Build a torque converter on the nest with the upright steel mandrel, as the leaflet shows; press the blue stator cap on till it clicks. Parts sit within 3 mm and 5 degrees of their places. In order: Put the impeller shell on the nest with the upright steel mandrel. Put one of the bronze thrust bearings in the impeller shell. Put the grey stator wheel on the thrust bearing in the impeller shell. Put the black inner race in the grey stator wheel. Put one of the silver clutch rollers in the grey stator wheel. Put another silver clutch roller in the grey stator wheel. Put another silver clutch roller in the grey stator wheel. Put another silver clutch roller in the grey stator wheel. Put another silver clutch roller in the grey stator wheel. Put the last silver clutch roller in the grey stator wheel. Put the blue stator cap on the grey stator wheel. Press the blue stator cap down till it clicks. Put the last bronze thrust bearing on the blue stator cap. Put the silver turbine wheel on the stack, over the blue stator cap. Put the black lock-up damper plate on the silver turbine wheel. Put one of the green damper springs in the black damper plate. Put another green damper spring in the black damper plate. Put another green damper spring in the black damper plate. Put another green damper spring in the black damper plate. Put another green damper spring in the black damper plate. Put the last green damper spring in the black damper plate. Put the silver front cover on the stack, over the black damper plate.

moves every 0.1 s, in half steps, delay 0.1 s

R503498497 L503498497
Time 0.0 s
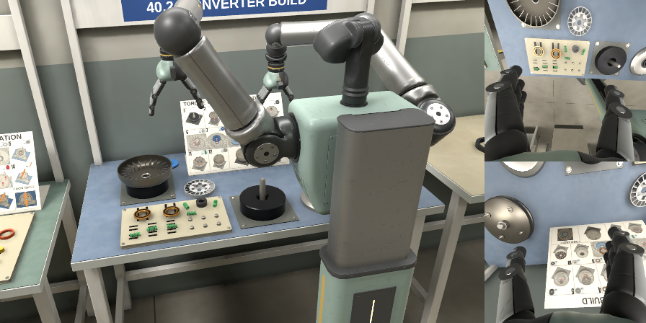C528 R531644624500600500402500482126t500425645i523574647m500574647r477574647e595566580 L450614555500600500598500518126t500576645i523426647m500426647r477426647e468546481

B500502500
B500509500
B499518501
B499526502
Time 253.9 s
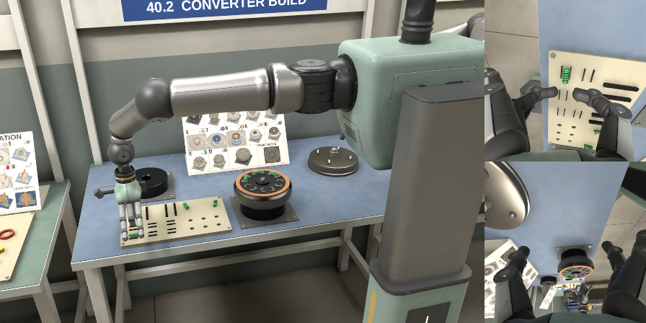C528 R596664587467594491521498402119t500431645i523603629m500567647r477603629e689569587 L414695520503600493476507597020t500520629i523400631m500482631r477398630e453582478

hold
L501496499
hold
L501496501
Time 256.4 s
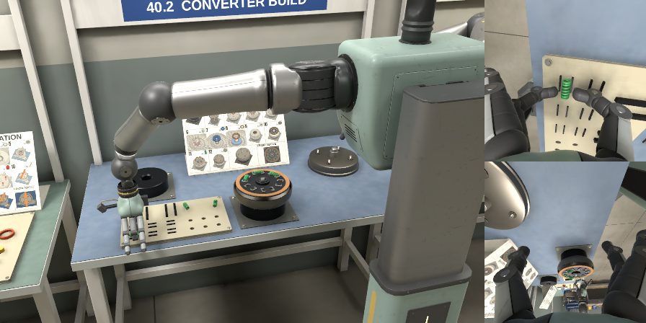C528 R596664586467594491521498402119t500431645i523603629m500567647r477603629e689569587 L415707519503600493476507597020t500520629i523400631m500482631r477398630e454586483

hold
hold
L501498499t500498500i500498498m500502500
Lt500495500m500506500
hold
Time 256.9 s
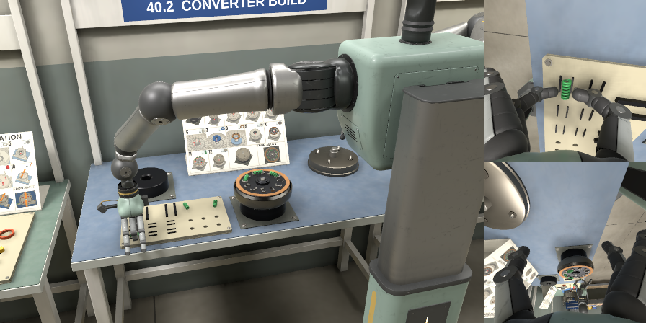C528 R596664586467594491521498402119t500431645i523603629m500567647r477603629e689569587 L414707519503600493476507597018t500519629i523400632m500483631r477398630e454586483

Lt500496500m500506500
Lt500497500m500506500
Lt500497500m500506500
Lt500500499m500502498
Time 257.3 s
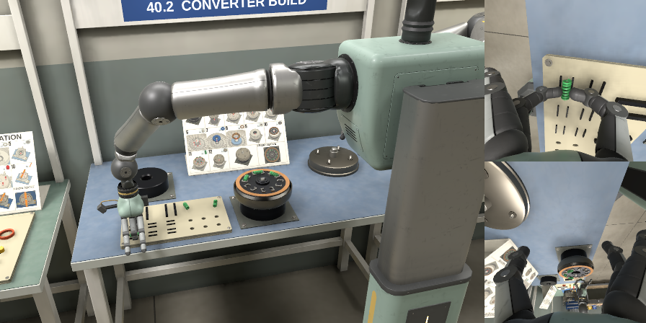C528 R596664586467594491521498402119t500431645i523603629m500567647r477603629e689569587 L414707519503600493476507597008t500515629i523400632m500489632r477398630e454586483

Lt500499498i500499499m500505496r500502501
Lt500497496i500503502m500507494r500505505
Lt500496497i500506504r500506505
L503494500t500495498i500506504m500508496r500506505
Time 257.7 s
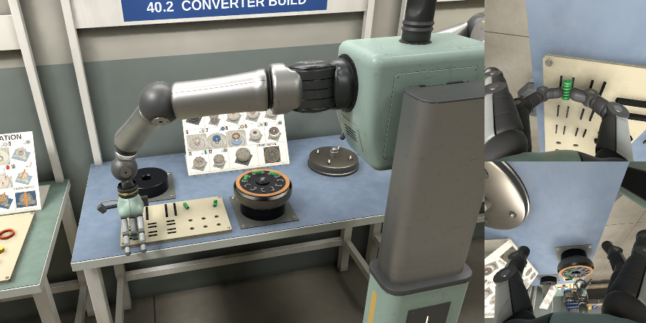C528 R596664586467594491521498402119t500431645i523603629m500567647r477603629e689569587 L414707519503600493476507597008t500515628i523404635m500490630r477401632e454586483

L503482500501502501500i500503502r500506505
L501464499501504501500i500501500r500507505
L502438496500512500500i500499499r500507505
L504414499501520499500
